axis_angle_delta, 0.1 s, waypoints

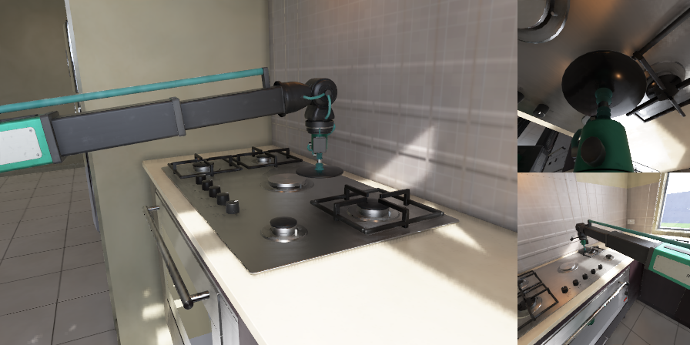R 613 -719 90, 0 0 -100, 24 -97 0, 0. Camera -312 -927 336, 90 36 -25, 36 -93 -4

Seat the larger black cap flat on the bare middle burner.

position: 2.2 2.1 0.1; rotation: 0.00 0.01 1.00 1.8
